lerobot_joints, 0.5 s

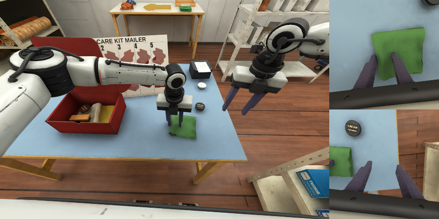R joints 115 49 -116 103 -76 80 -119, 461 -254 127, 0 0 -100, -22 -97 0, 62. L joints 89 9 -103 83 92 -73 68, 456 -27 14, 0 -7 -100, -11 -99 7, 38. Torso joints 325. Base. Head 3 50. Camera 146 4 489, 64 3 -77, 5 -100 0
{"right_j1.pos": 114.9, "right_j2.pos": 49.3, "right_j3.pos": -116.2, "right_j4.pos": 102.6, "right_j5.pos": -75.7, "right_j6.pos": 79.9, "right_j7.pos": -118.7, "right_grip.pos": 48, "left_j1.pos": 89.0, "left_j2.pos": 8.6, "left_j3.pos": -102.8, "left_j4.pos": 83.0, "left_j5.pos": 92.0, "left_j6.pos": -72.9, "left_j7.pos": 68.0, "left_grip.pos": 30, "t1.pos": 324.9, "forward.pos": 0.0, "left.pos": 0.0, "turn_left.pos": 0.0, "pan.pos": 3.0, "tilt.pos": 50.5}

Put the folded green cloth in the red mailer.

{"right_j1.pos": 114.9, "right_j2.pos": 49.2, "right_j3.pos": -116.1, "right_j4.pos": 102.6, "right_j5.pos": -75.7, "right_j6.pos": 79.9, "right_j7.pos": -118.7, "right_grip.pos": 48, "left_j1.pos": 88.7, "left_j2.pos": 7.6, "left_j3.pos": -102.7, "left_j4.pos": 82.2, "left_j5.pos": 92.1, "left_j6.pos": -72.9, "left_j7.pos": 68.2, "left_grip.pos": 24, "t1.pos": 324.7, "forward.pos": 0.0, "left.pos": -0.1, "turn_left.pos": 0.0, "pan.pos": 3.1, "tilt.pos": 50.5}
